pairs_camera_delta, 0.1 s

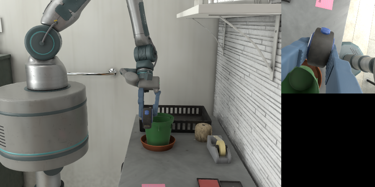R 11 80 1088, -3 97 -26, -100 -1 10, 31. Camera 518, 0 -97 -24

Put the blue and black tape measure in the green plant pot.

position x=+18 y=-32 z=+41 rotation rx=+5.3 ry=-1.6 rz=-1.6 grip=-10
